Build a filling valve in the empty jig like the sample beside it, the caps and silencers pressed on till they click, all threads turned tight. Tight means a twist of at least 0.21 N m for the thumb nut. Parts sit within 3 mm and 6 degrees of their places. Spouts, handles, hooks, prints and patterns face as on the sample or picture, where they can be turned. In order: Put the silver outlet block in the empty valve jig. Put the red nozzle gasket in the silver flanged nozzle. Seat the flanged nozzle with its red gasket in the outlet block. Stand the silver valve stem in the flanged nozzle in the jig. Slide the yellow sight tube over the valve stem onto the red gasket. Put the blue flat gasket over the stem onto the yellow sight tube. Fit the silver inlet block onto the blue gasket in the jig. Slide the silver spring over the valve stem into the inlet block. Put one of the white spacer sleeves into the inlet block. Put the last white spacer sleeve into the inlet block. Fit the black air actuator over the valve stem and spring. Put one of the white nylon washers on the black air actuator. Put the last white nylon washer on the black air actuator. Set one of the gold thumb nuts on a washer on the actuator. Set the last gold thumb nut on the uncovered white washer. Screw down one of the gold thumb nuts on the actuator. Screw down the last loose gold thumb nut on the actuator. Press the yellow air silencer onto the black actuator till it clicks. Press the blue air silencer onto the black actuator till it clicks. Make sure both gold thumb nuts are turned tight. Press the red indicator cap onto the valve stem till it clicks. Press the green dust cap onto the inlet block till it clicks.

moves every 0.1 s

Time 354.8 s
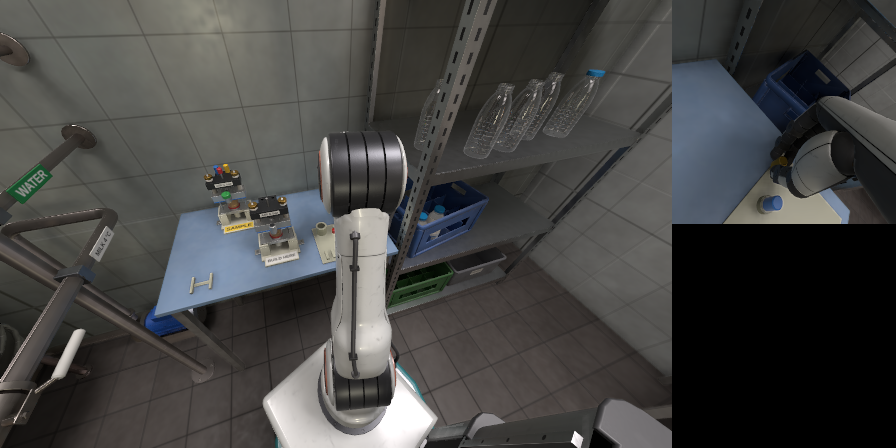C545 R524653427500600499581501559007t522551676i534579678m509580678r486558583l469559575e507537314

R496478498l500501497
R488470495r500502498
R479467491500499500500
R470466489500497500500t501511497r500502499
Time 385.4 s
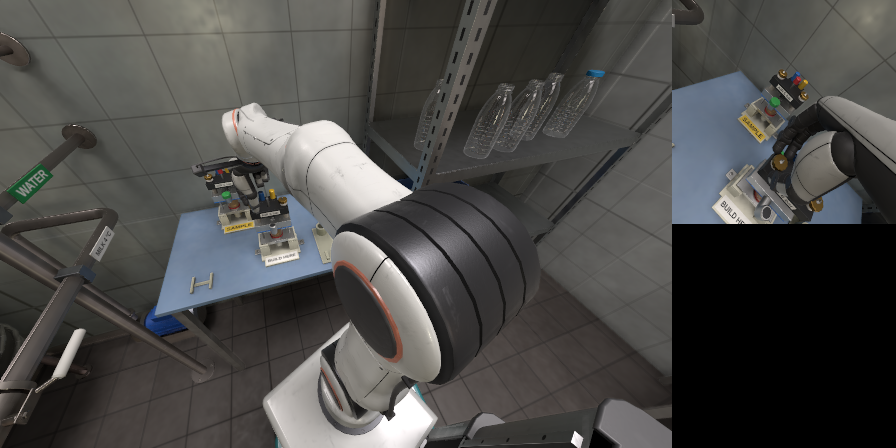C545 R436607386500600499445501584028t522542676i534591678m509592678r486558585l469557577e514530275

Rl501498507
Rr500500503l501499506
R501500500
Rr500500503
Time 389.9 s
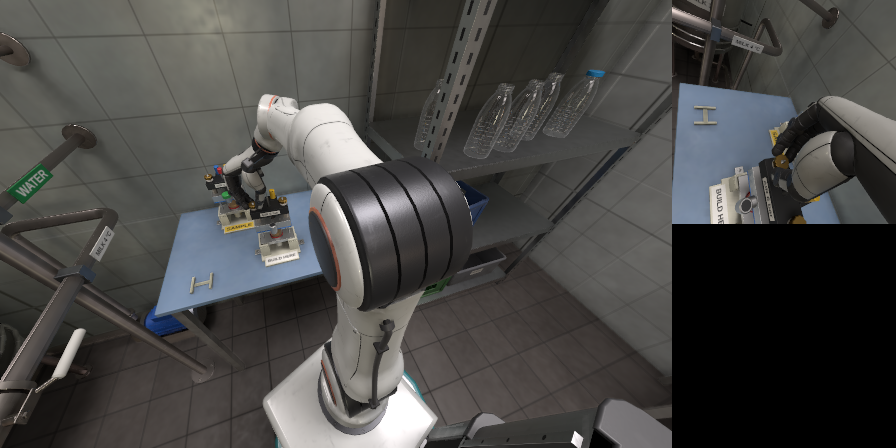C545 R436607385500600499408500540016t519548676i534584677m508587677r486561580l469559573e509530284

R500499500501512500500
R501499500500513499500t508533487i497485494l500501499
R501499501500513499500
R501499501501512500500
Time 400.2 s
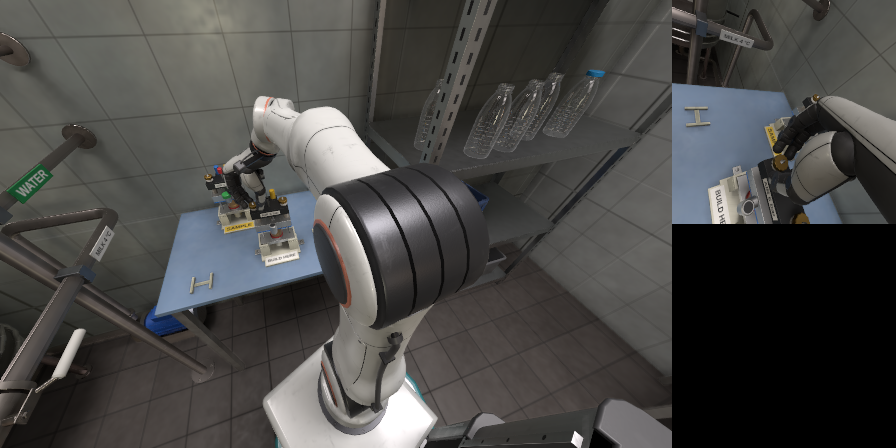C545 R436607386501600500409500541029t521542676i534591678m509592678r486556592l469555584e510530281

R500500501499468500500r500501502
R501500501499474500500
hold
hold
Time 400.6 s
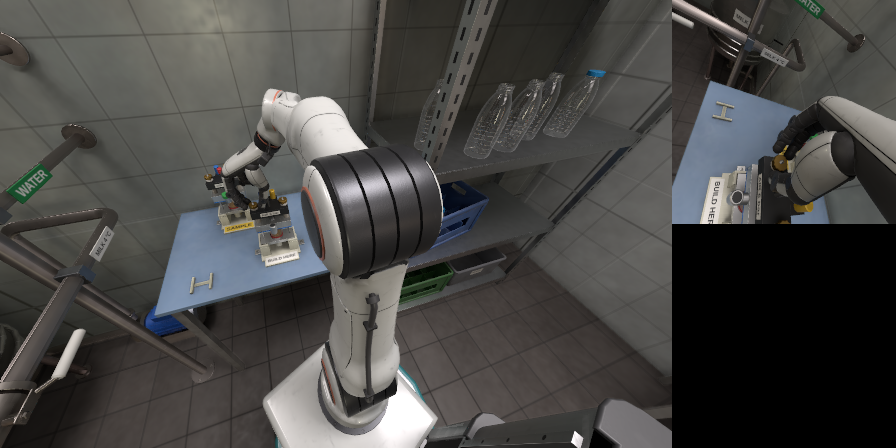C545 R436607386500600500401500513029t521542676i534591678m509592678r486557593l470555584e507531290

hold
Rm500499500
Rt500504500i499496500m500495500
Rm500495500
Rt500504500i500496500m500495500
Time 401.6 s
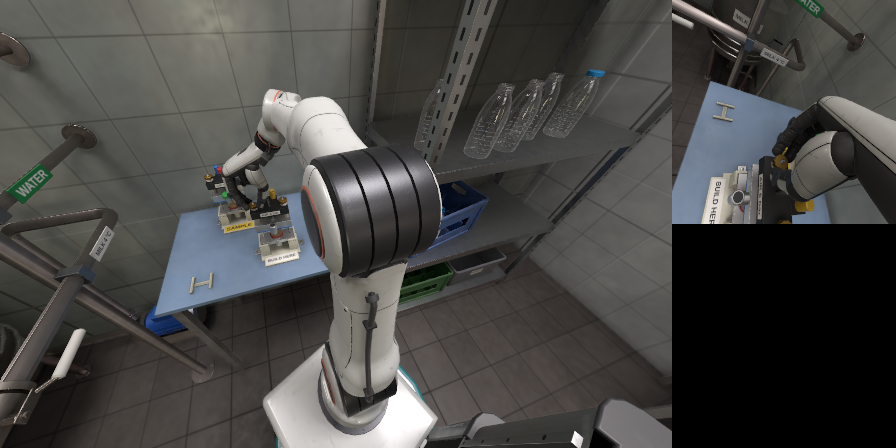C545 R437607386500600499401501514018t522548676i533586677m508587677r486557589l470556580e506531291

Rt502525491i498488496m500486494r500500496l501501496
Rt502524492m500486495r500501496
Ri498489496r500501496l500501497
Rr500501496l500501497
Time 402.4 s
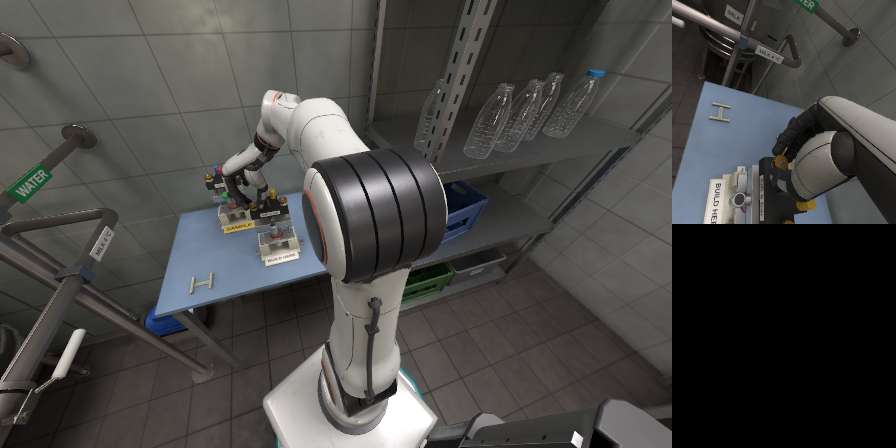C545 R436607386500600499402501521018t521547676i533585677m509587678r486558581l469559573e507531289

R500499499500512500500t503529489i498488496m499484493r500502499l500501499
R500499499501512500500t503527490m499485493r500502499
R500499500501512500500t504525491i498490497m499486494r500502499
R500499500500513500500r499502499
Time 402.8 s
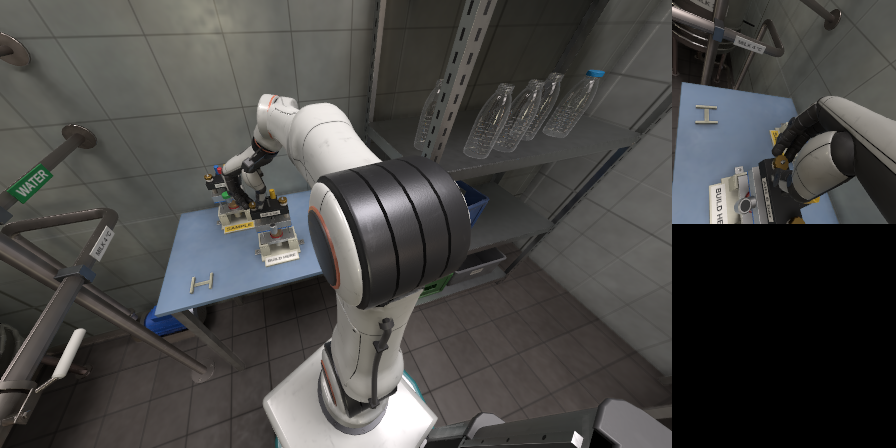C545 R436607386500600499408501539017t518547676i534584677m509587678r486560580l469560572e509530284

R501499500500513500500t506525491
R501499500501512500500t508529490i498489496m499484493
R501499500501512500500t509532488i497487495m499482492
R501499500501513500500t510536486i497485495m499480491
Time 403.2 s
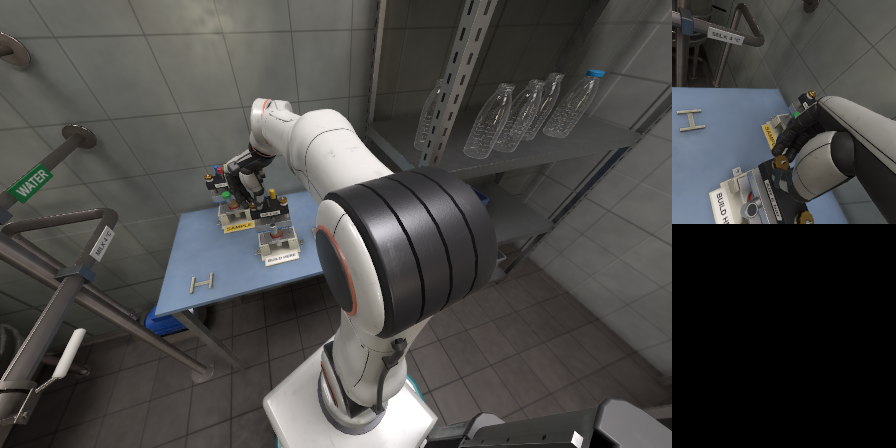C545 R436607385500600499417500555016t518548675i534584677m508587678r485561579l469560572e511530280

R500499500500513500500
R500499500500510500500
R501499500500507499500t510535485i496485494
R501499500501505499500
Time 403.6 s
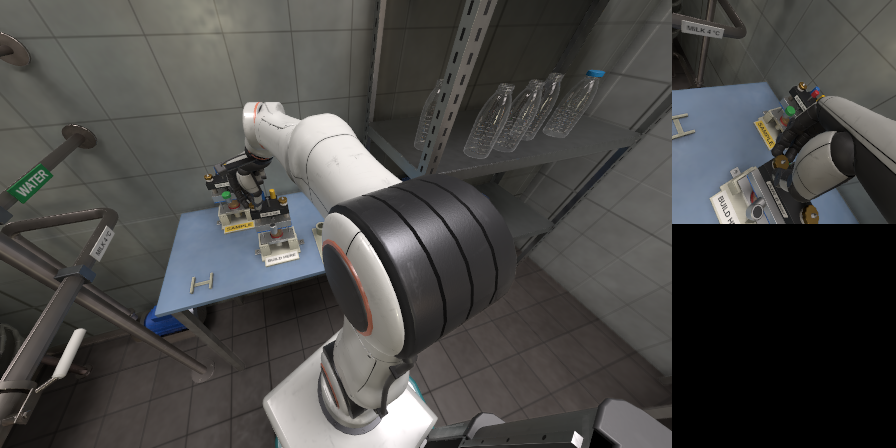C545 R436607385500600499425501566016t517548675i534584677m508587678r485561579l469560572e512530277

R501499500501504500500
R501499501500504500500t512535486
R501499501500505500500
R501499500500505500500
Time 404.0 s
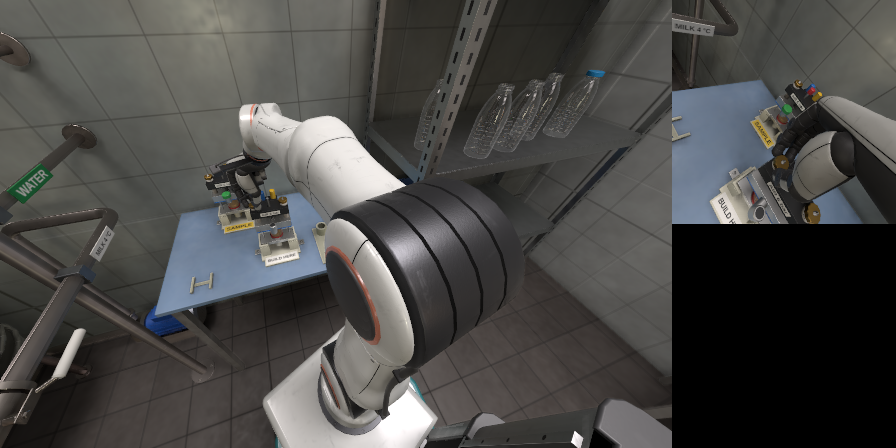C545 R436607385500600499429500570016t517548675i534584677m508587678r485561579l469560572e513530276

R501500500500498500500
hold
Rt513536486
hold
hold
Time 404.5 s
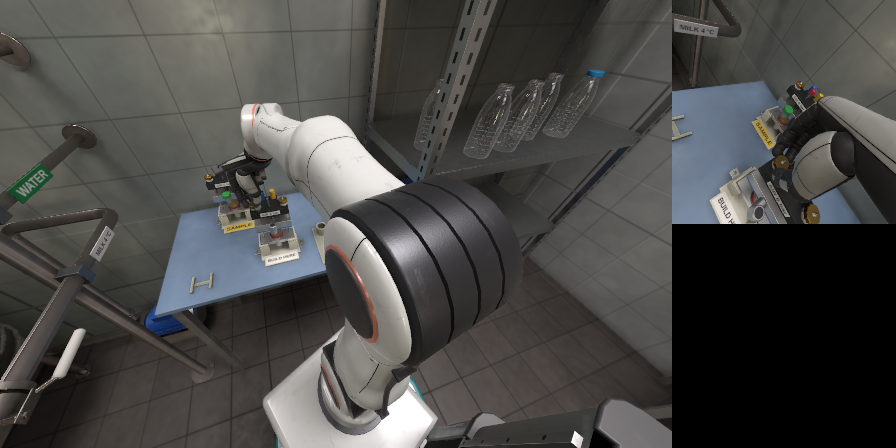C545 R436607385500600499427500568016t518548675i534584677m507587678r485561579l469560572e513530276

R501499501500504499500t513536485
R501499501500506499500
hold
R501499501500502500500
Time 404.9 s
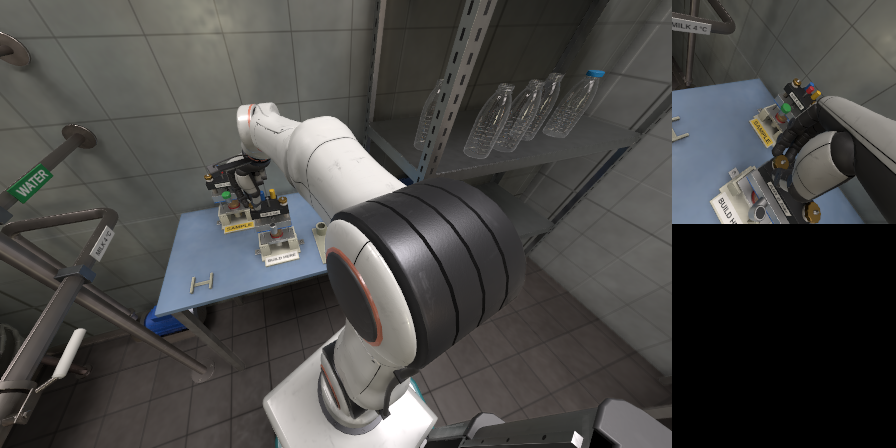C545 R436607385500600499430501571016t518548675i534584677m508587678r485561579l469560572e513530276

Rt514536485i497484494
hold
R502499501500500500500t511528490i497488495m500485493
R502499501500493500500t504510498i498496499m500495498
R501499501500486499500t499500500i499501500m500501500
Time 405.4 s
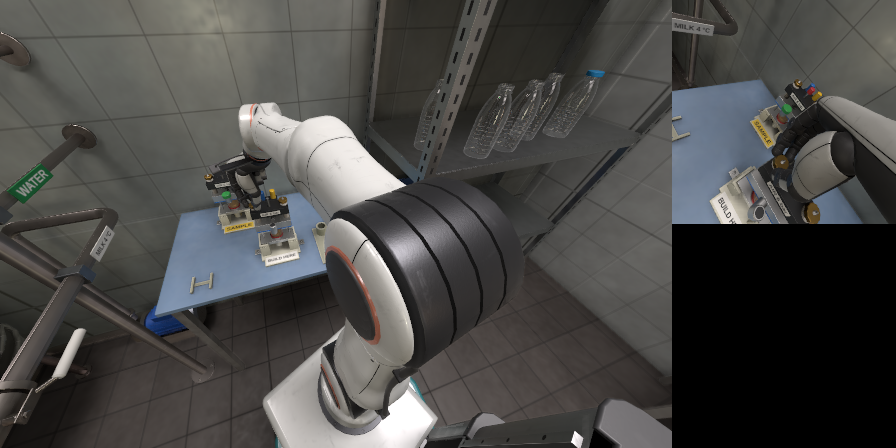C545 R436607386500600499427500568017t519547676i534584677m508587678r485561579l469560572e513530277

R502500501500483499500t499499500i500501500m500501500
R502500501500484500500t499499500i500501500m500502500
R501500501500490501500t499498500i500501500m500502500
Rt499497499i500503499m500504500
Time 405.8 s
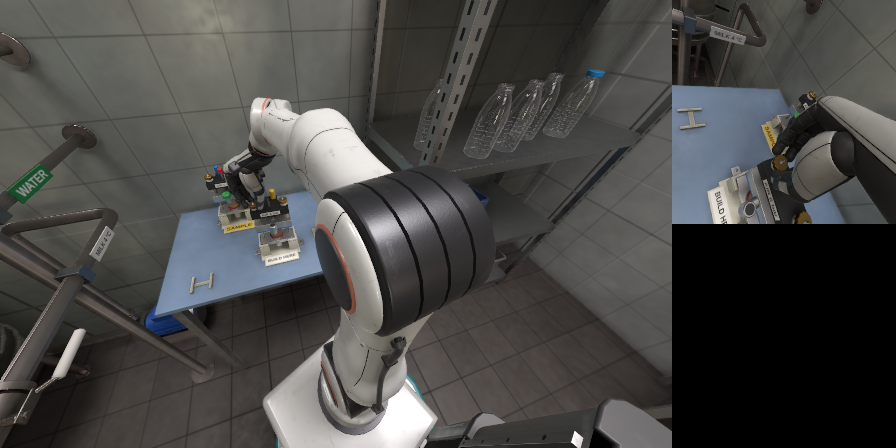C545 R436607386500600500414500551023t518544676i534587678m508589678r485561579l469560572e511530280

Rt499497499m500502500
hold
Rt501499501i500501501r500499502l500499502
Rt503500501i500501501m501500500r501497509l500497507
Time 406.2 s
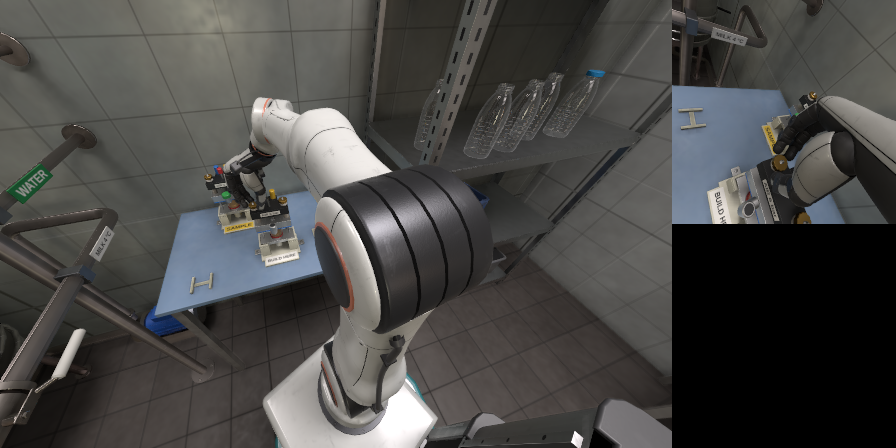C545 R436607386500600500414500551028t518541676i534590677m508592678r485561580l468559572e510530280

R501498499t503499501i500502501m501501500r501498506l500498505
R502489500500501500500r501496506l501498507
R504480501500504500500t501499500r500497505l502499505
R509478502500511500500l501499505
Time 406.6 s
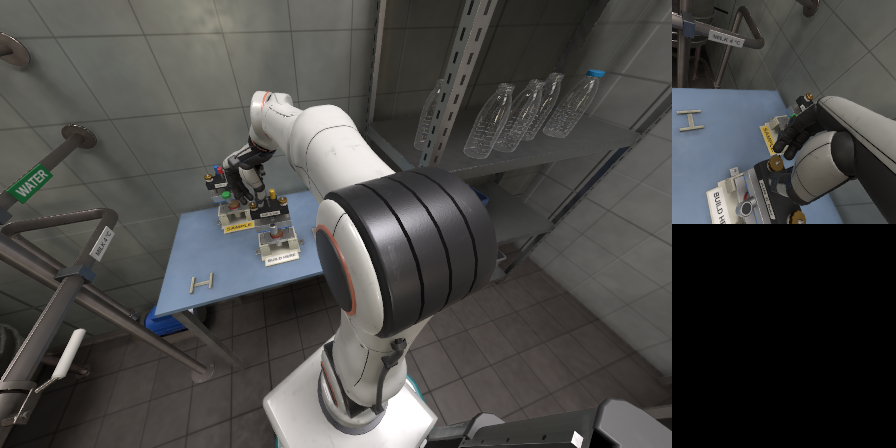C545 R437603386500600500415500553031t521541677i534592678m509592678r487556589l469556581e511530279

R515481504500518500500r499500503
R519486505500523500500r500501502l500500502
R521491506500527499500r500501502
R521495506500528499500r500501502
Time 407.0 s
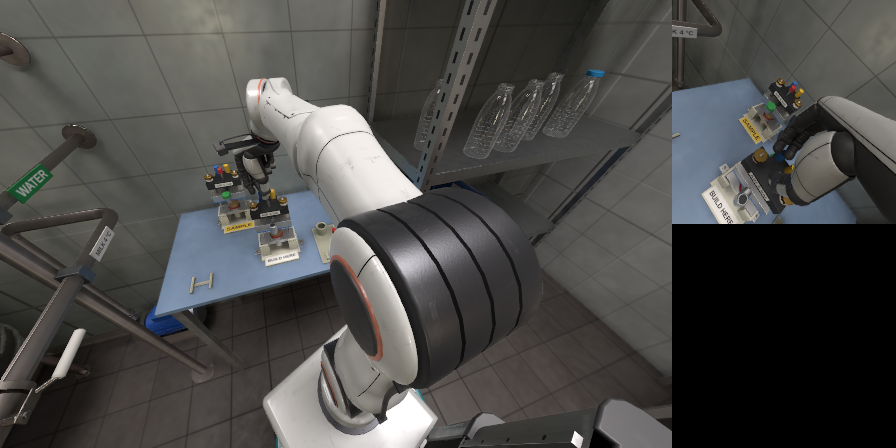C545 R444597388500600499437501578031t521540676i534592678m509593678r486556593l469556584e514530273

R521498507501528499500
R521503506501527499500
R520507506501526499500
R518514505500522499500
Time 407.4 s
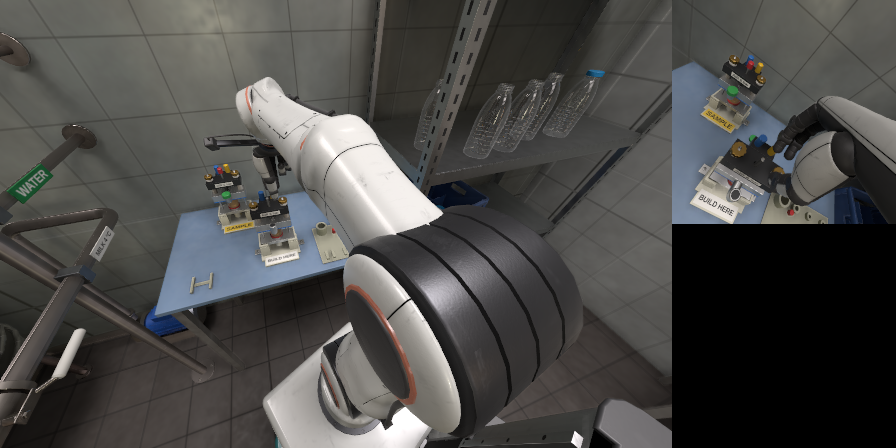C545 R453598391499600499474500597031t521540676i534592678m509593678r486557594l469556585e516531270

R514519504500517499500
R508522502500510498500
R503519501
R501512500500501499500
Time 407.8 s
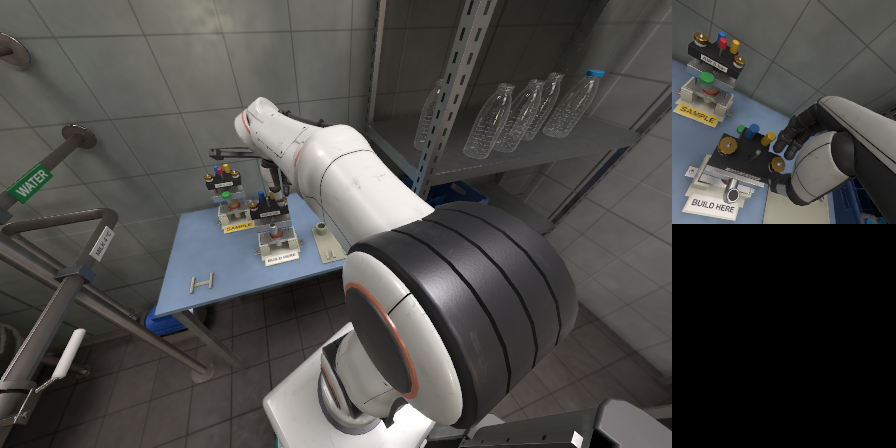C545 R457606392500600499490501600031t521540676i534592678m509593678r486557594l469556585e516531270

hold
hold
hold
Rt500505500i500495500m500494500
hold
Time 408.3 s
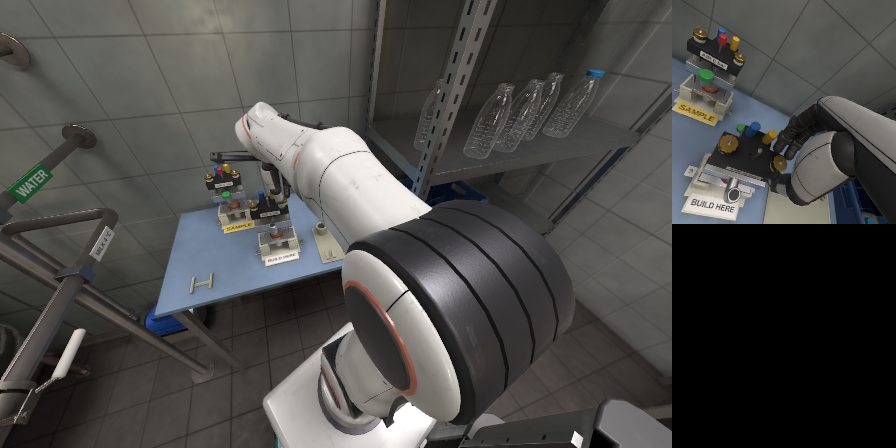C545 R457607392500600499491501600029t521541676i534591678m509591678r486557594l469556585e516531271

Ri499494500m500494500
Rt500499500i499495500m500494500
Rt500501500i500499500m500499499
Rt502515496i499493498m500493497r500501498l501500498
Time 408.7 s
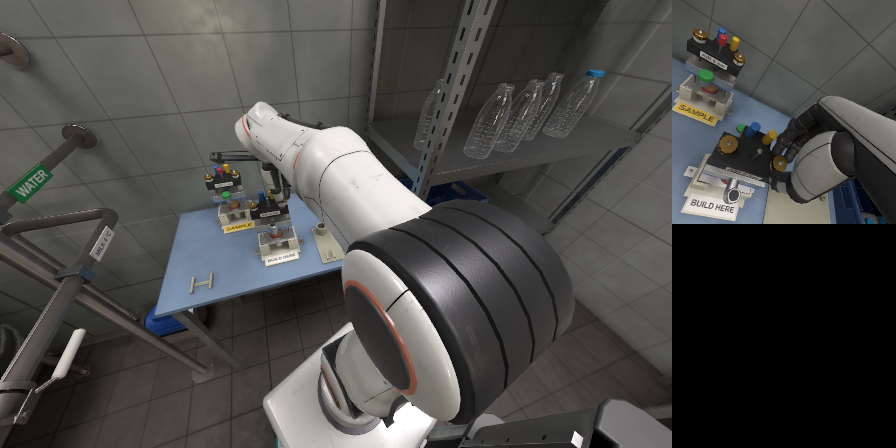C545 R457607393500600499491501600022t521543677i534586679m509586678r486557594l469556585e516531271

Rt503530490i498487495m500487493r500500496l501501496
Rt504539484i497482492m499482491r500500496
Rt504537485i497482493r500500496l501501496
Rt504537485i496482493m499482491r500500496l501501497
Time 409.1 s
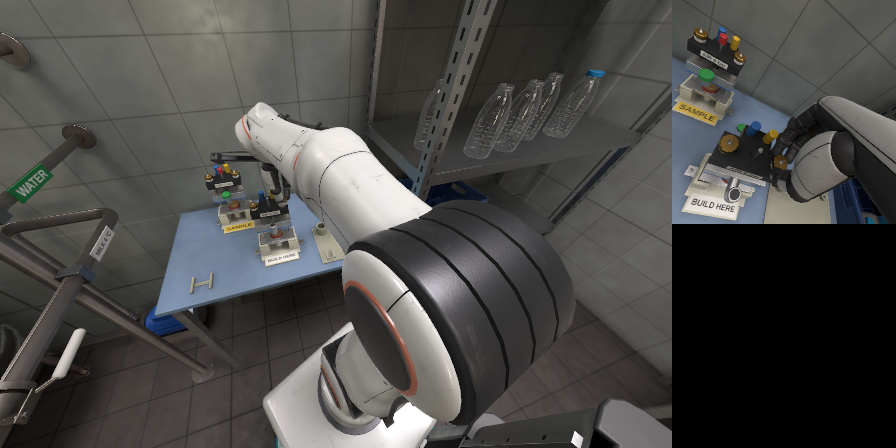C545 R457607392500600499491501600017t522547676i534584677m508585677r486557588l470557579e516531271

Rm499482492r500500496l500501497
Rr500501496l500500497
Rr500501496l500501497
R501499500500502500500
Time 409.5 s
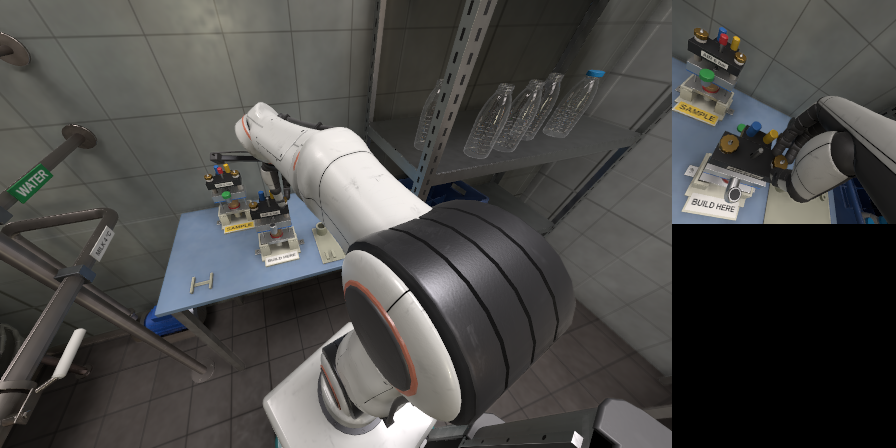C545 R457607392500600499491501600017t521547676i534585677m507585677r486558583l470558575e516531271

R501499500500507500500r499501497l500501497
R501499501500511500500
R501499501500512500500t504530489i497485495m501485493r499501497l500501497
R501499500500511500500t504528490i498487495m501486494r500502498
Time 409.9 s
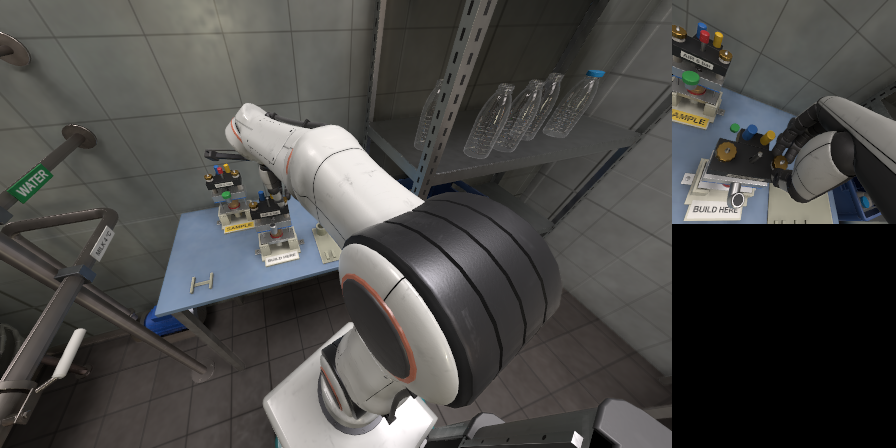C545 R457607392500600499506501600017t519547676i534584677m509585678r486559580l469560572e516531272

R501499500500511500500t505531488i497485495m500484493
R500499500500512500500t506532488r500502499
R501499500500512499500t508534487i497484494m499482491
R501499500500512499500t510537486i497483494m499480491
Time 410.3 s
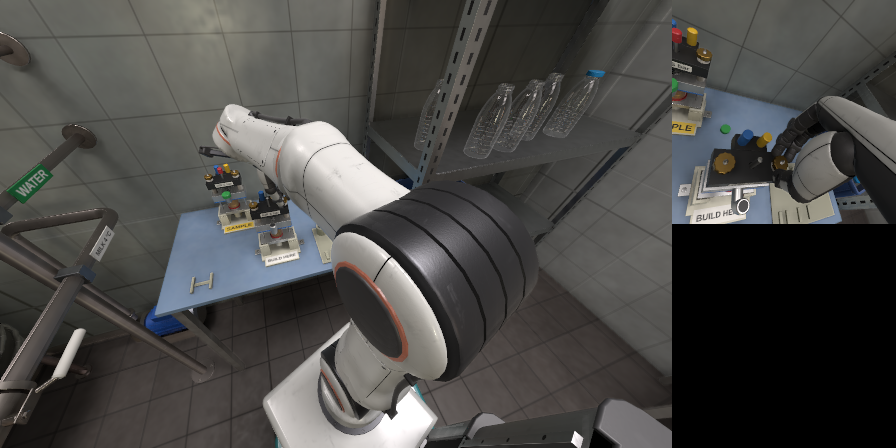C545 R457607392500600500524500597016t516547675i534583677m510586678r486561579l469560572e515530275

R501499500500512500500
R501499500499511500500m498479490l500500501
R501499500499511500500t513537485i496485494
R501499500500510500500
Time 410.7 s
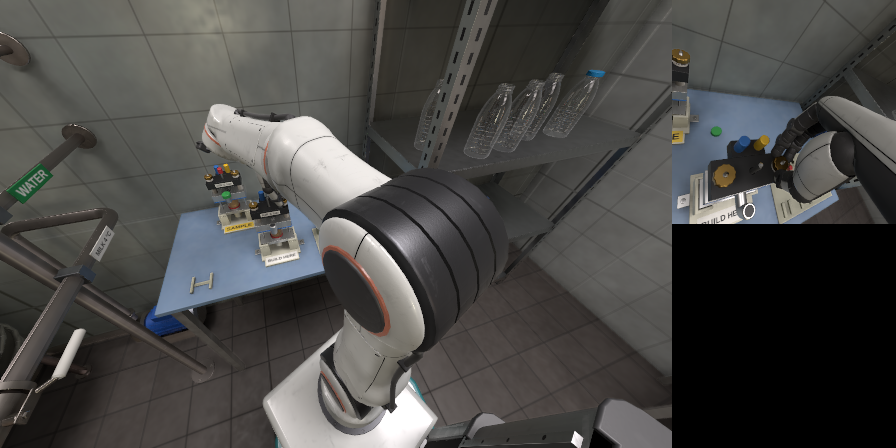C545 R457607393500600500539500592016t514547675i534582677m509587678r486561579l468560572e512530278

R502499500500508500500t516537485m498478490
R501499500500499500500
hold
Rt517537485m499480490
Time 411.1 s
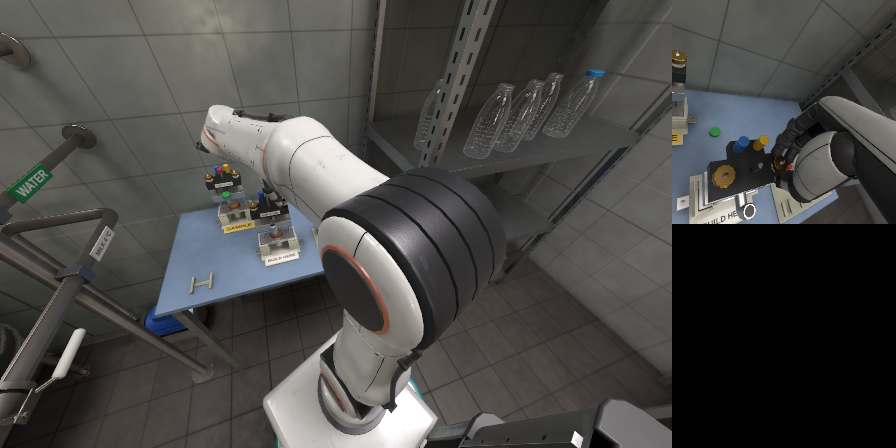C545 R457607393500600500539500592015t515548675i534582677m507585678r486561579l468560572e512530279

hold
Rt518537485i496484494
R501499500500499500500t514529490i497488495m501486493
R501499500499494500500t505510497i499496498m501495498
R501499501499488500500t499499500i499500500m500501500
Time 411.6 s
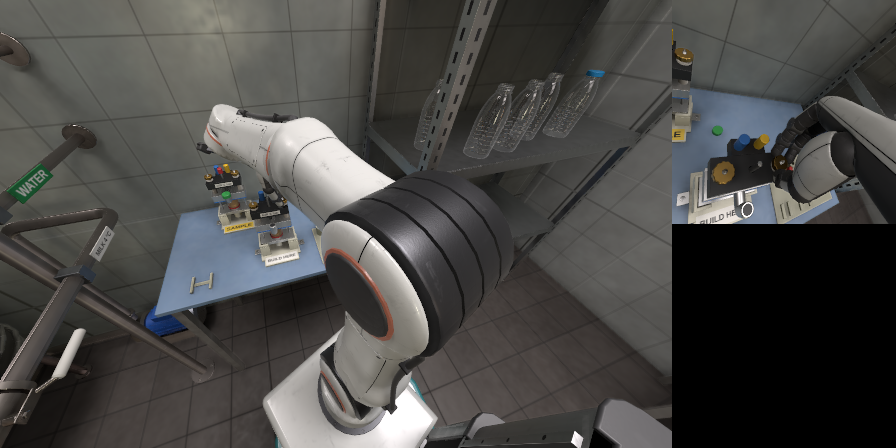C545 R457607392500600499532501595017t516547675i535583677m508585678r486561579l468560572e513530278

R501499501500485500500t499499500i500501500m499501500
R501499500500486500500t499499500i500502500m500502500
R501499500500491501500t500499499i500502500m500502500
Rt501497500i500505500m500505500r500499502l500499502
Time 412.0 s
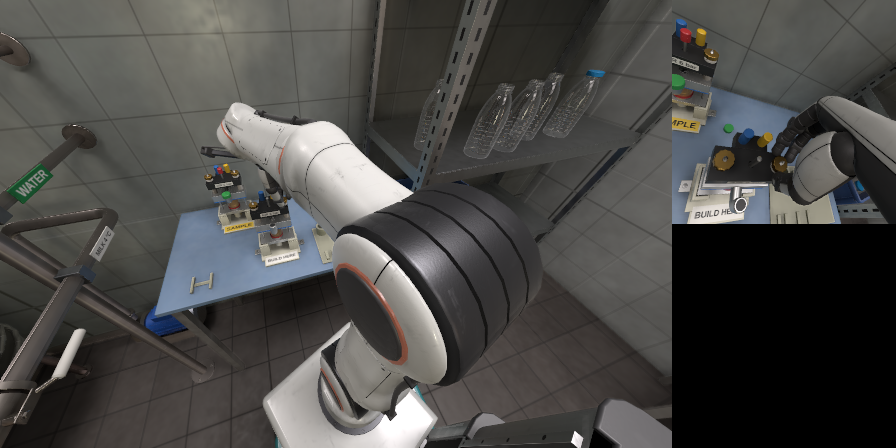C545 R457607393500600499515501599023t515543676i535586677m507588678r486561579l468560572e515530274

Rt504497500i499505500m501504500l501497506
Rt505498501i499504500r500499507l501498504
Rr500498505l501498507
Rt502500500m501501500r500498509l500500504
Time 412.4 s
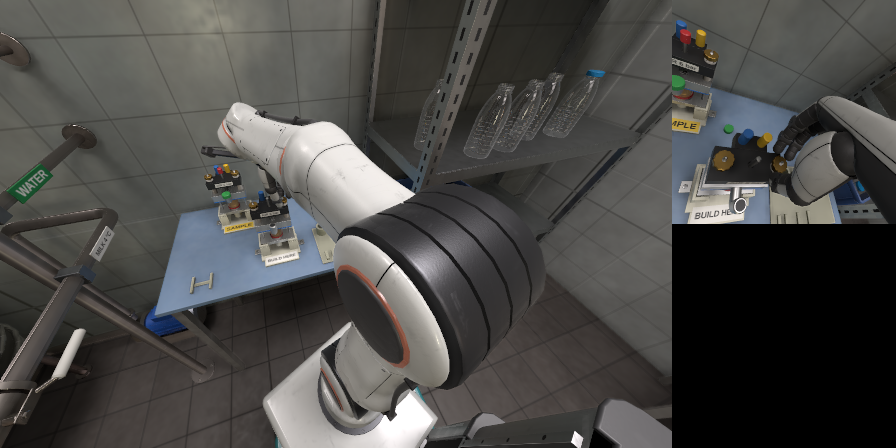C545 R457607393499600499515501599030t520540676i534591678m508591678r486558586l469557580e515530274

R501499499r500498507l500501504
R500493499t501501500r500499506l501500502
R500488499
R500491500l501499501
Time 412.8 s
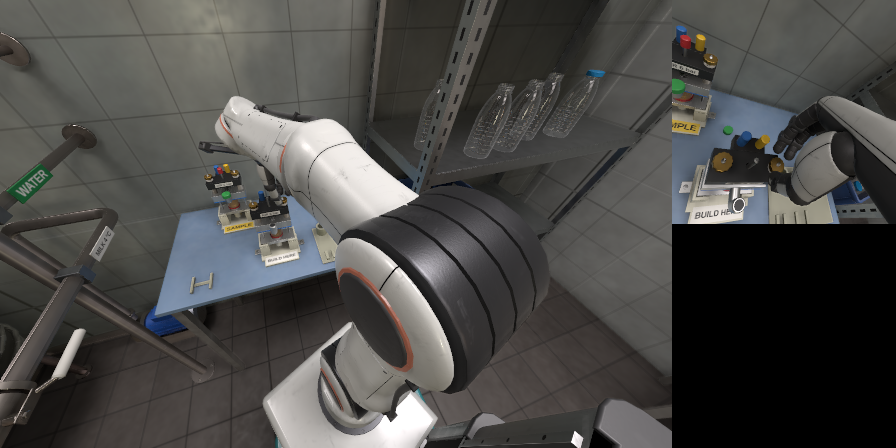C545 R457604393499600500516501599029t521541676i534591678m509592678r486557593l469557583e515530274

Rl500499501
R501500500l500499501
Rl501499501
Ri500501501l501500501
Rt500494502i499509503m500495497
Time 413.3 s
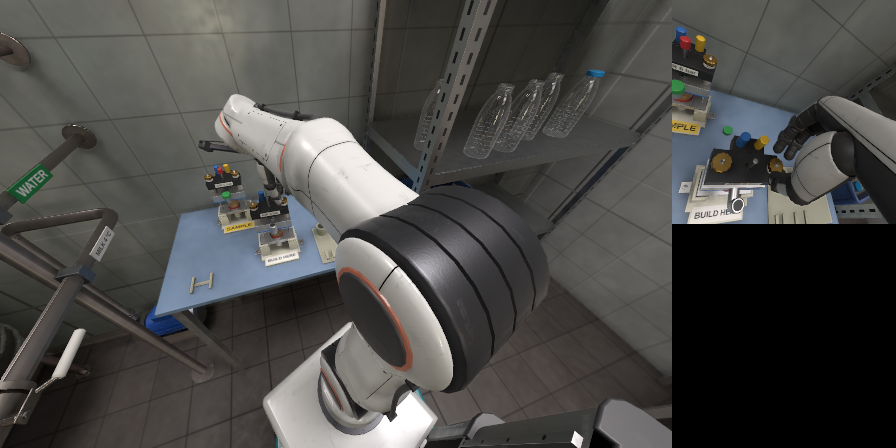C545 R457604393499600499516501599030t521541676i534592678m509592678r486557594l470556584e515530274

Rt500477503i497527504m498478480
Rt500458502i492543501m499469453
Rt501453497i493541497m501477444
Rt501467495i492528494m501496457
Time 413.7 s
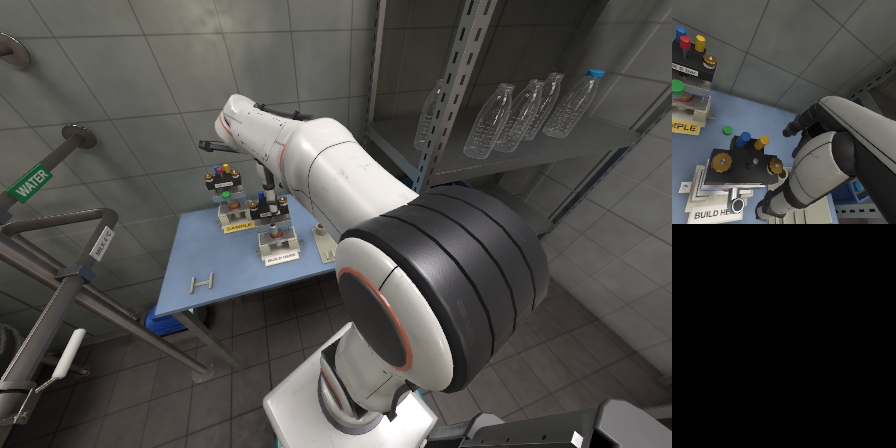C545 R457604393499600499516501599085t521493678i526641679m508559621r486557594l470556584e515530274

Rm501501478
Ri497505498m500501491
Rm500500496
hold
hold
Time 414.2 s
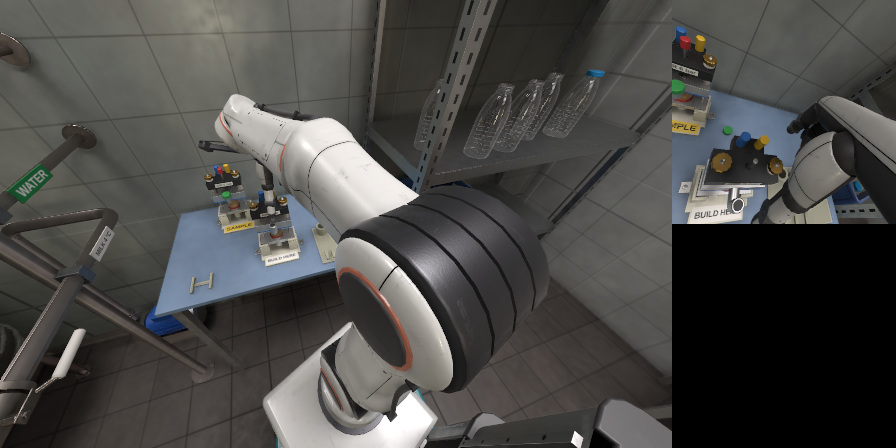C545 R457604393499600499516501599099t521484675i522647677m508562606r486557594l470556584e515530274

R503500501500498500500t500503501i500497501
R506500502500496500500t500508501i500491501
R509501503500495500500t500511501i500488501
R511504504500494500500t500512500i500488500
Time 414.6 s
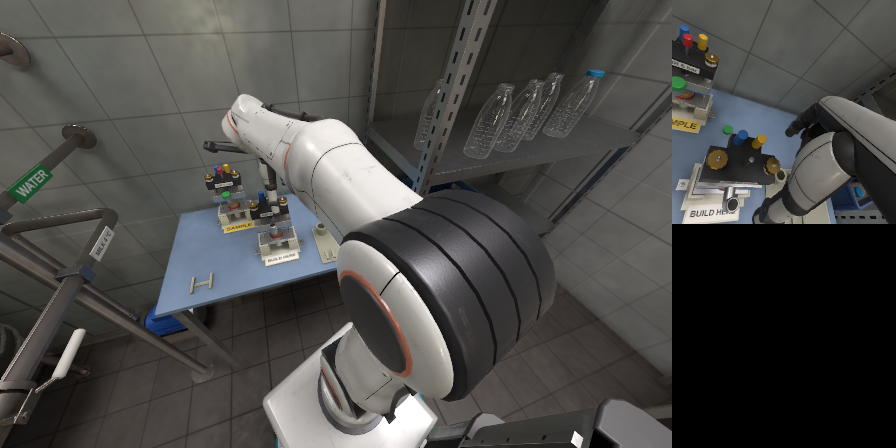C545 R459604393500600499511501599086t522493677i522637678m508562606r486557594l470556584e515531273

R512507504500493500500t499512500i499489500
R513508504501492500500t499513500i499489500
R514510505501491500500t500513500i500489500
R514511505500491500500t500512500i500489500
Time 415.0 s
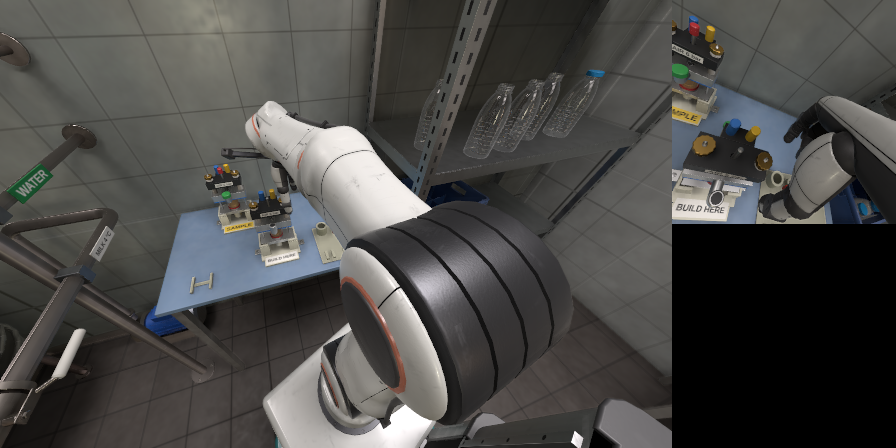C545 R465608396500600499498501600062t521509677i521622678m508562606r486557594l470556584e515531270

R515512505500491500500t500511500i500489496
R515512505501491500500t500509496i500489488
R514512505501492500500t501509490i502488480
R513512505500492500500t501510483i502489484
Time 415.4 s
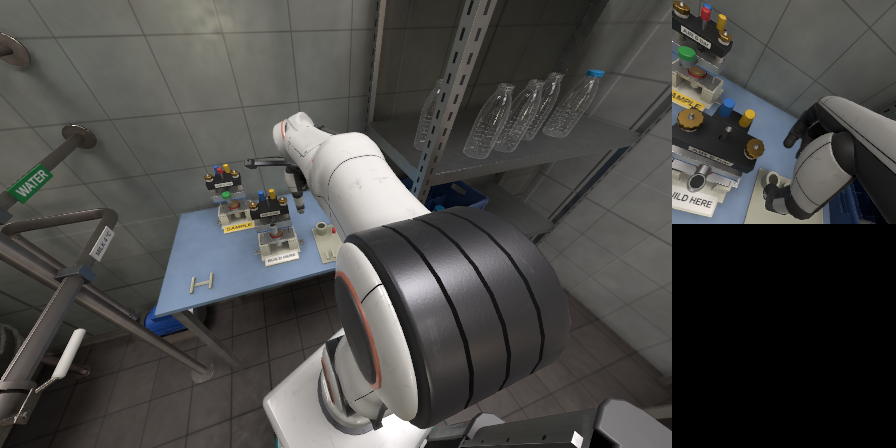C545 R471613398500600499484501599039t522523672i522604665m508562606r486557594l470556584e514531270

R512511504500493500500t501505489i502491491
R512511504501493500500t501504491i501497498
R512511504501493500500t501506493i500498499
R511511504500493501500t501505495i500499500
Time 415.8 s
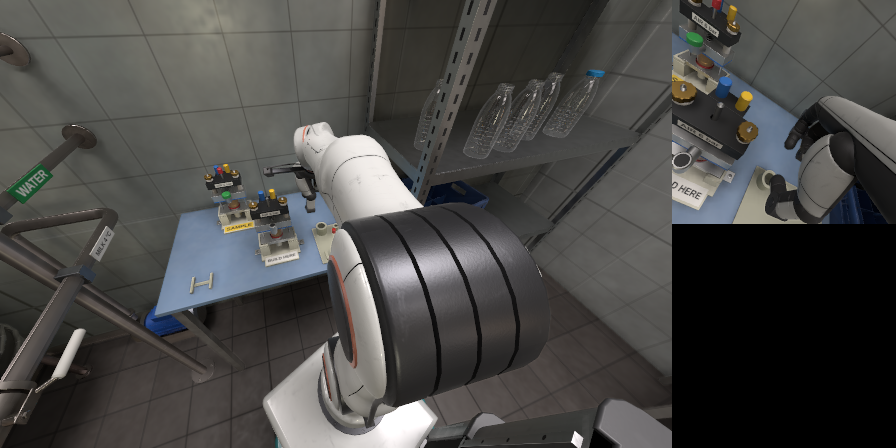C545 R476619400500600500473501596027t523531657i524597656m508562606r486557594l470556584e512531271

R511511504500493501500
R511510504500494500500t500502499
R511511503500494500500t500502500
R510511503500493500500t500502500i500499500
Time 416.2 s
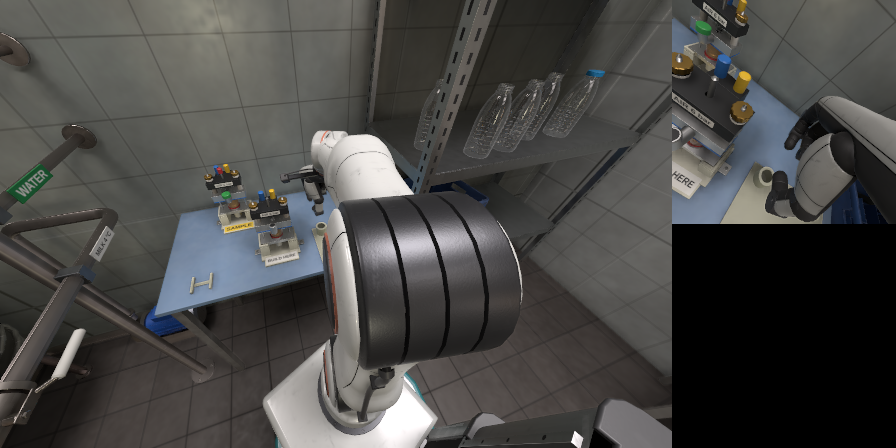C545 R481624402500600499463501593023t523535655i524597656m508562606r486557594l470556584e511530275

R510511503500493500500t501505499i501496499m500500498r500501498l500500499
R511511504500494500500t500502499i500498499m501500500r499500500l500499500
R511512504500494500500t500501500i499501500m500500501r500500501l500500501
R511513504500493500500t500499501i499502501m500500501r500500501
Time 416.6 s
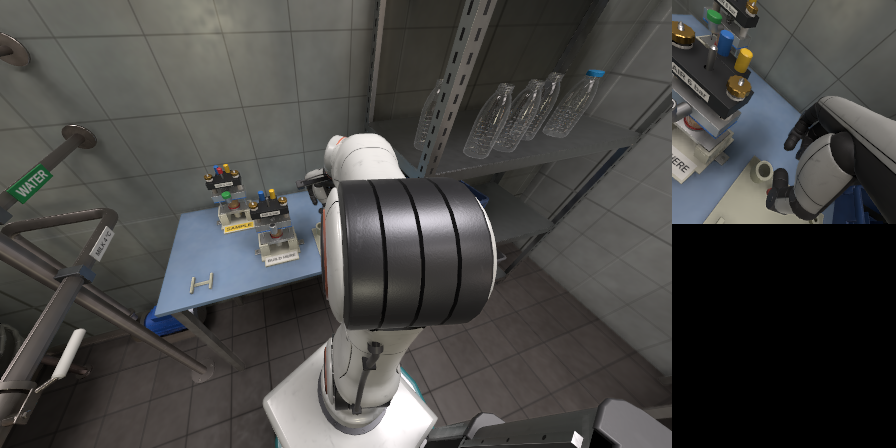C545 R485629403500600499454501589019t524538654i524595656m509562605r486557593l470555584e510530280

R511513504501493500500
R512514504501493500500
R512516504500493500500
R512517504500492500500
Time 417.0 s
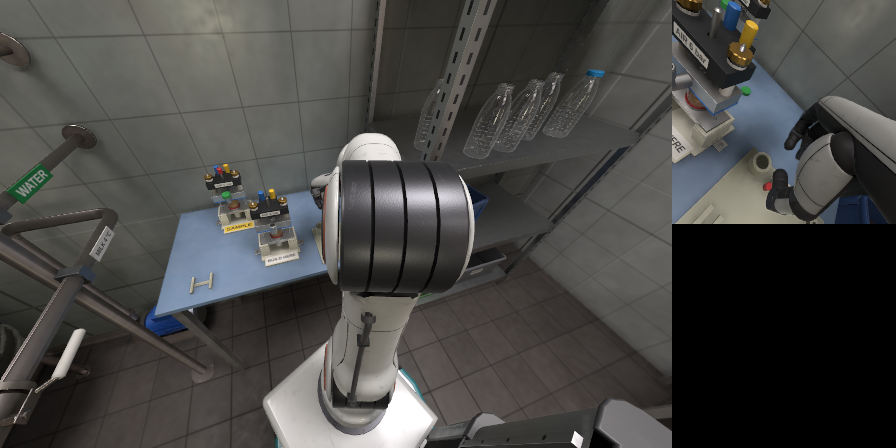C545 R490635405500600499444500583020t524538655i524596657m509562605r486557594l470556585e510530286

R512518504500492500500
R512518504500493500500
R511518503500494500500
R508517502500495500500
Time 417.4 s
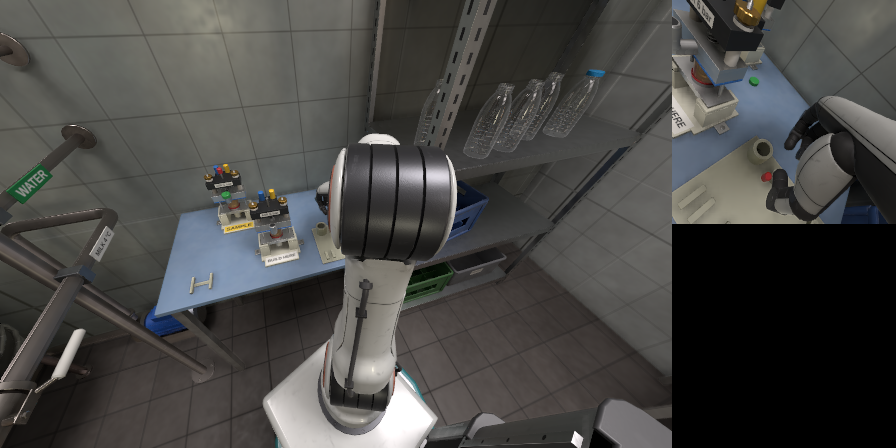C545 R495643407500600499435500576020t524538655i524596657m509562605r486557594l470556585e512531294

R507515502500496500500
R505514502500497500500
R503512501500498500500
R502511500
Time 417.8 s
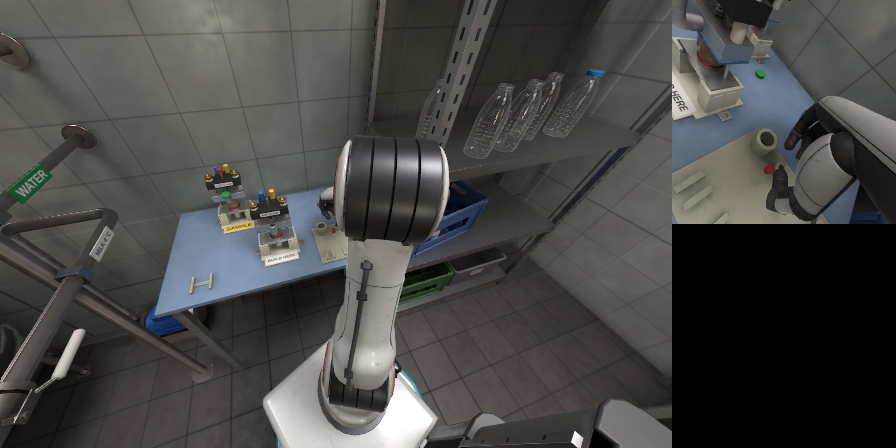C545 R498650408500600499431501572020t524538655i524596657m509562605r486557594l470556585e513532300

R501508499
R500506499
hold
hold
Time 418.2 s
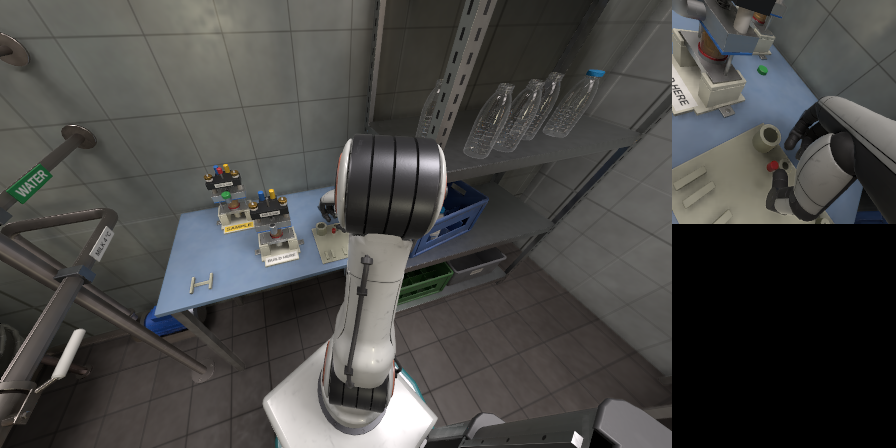C545 R498653408500600499431501572020t524538655i524596657m509562605r486557594l470556585e513533302

hold
hold
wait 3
R499507500t501506500i501495500
R499515500
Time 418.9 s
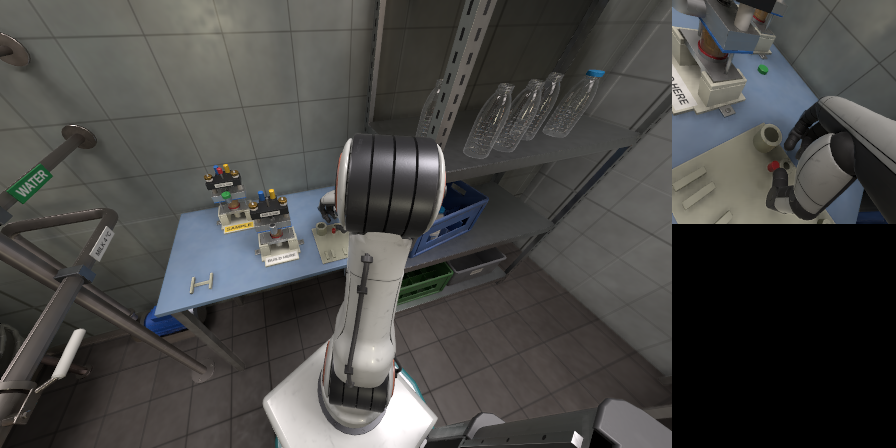C545 R497655408500600499431501572016t524541655i524594657m509562605r486557594l470556585e513533303

R499517500500501500500t500501500i500498500
R500512499501501500500t500504498i500495498m500500498r500500499l500500498
R500506499t500498500i500498500m500501500r499500500l501500500
Rt500500499i501496499m500500501r499500500l501500500
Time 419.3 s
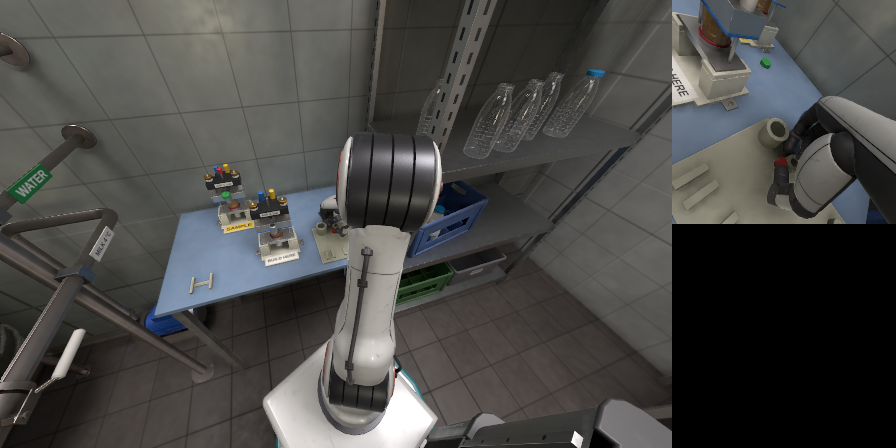C545 R497660408500600500432500573013t525543654i525590656m509562604r486557593l470556584e513534305

Rt501509497i502489496m500500498r500501497l500500498
Rt500502499i500498499m500500501r501500500l500499500
Rt500500502i500500502m500500501r500500501l500500501
Rt499500503i499499503
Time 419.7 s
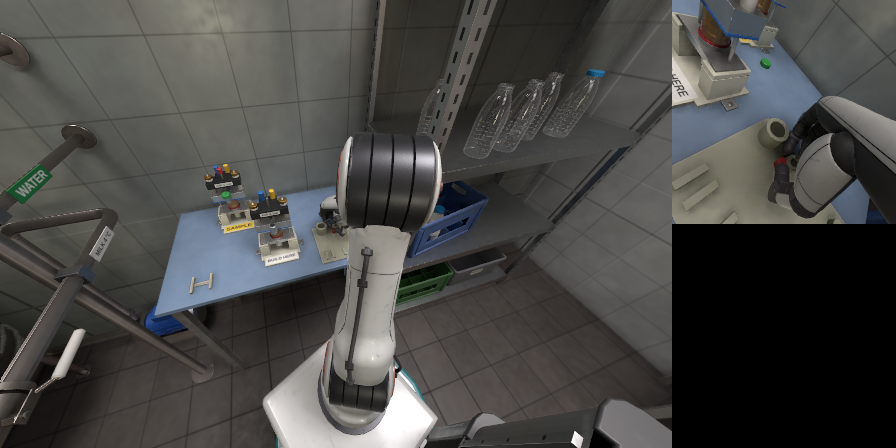C545 R497660408500600500432500573008t525545654i525586656m509562605r486557593l469555585e513534305

Rt500503501
Rt500505500i501495500
Rt500505500i501494500
Ri501494500
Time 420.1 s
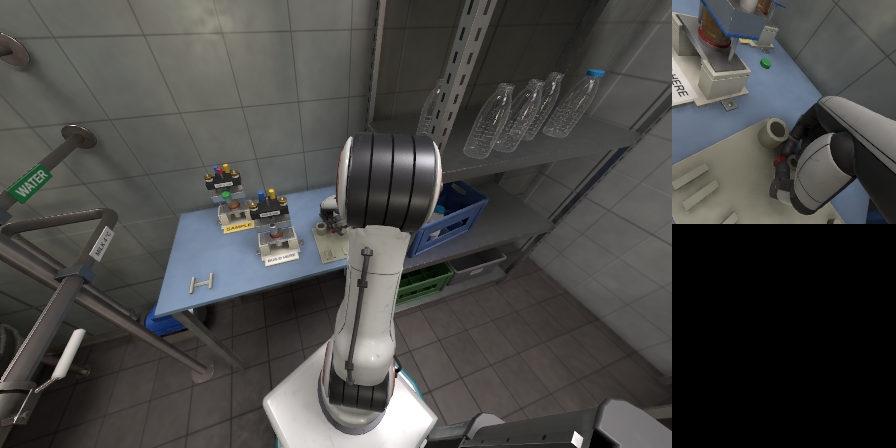C545 R497660408500600500432500573000t524550655i526581658m509562605r486557594l469556585e513534305

Rt500499500i500499500
Rt500502498i500498498m500500499r500500499l501500499
Rt501504497i501496497m500500495r500500496l501500496
hold
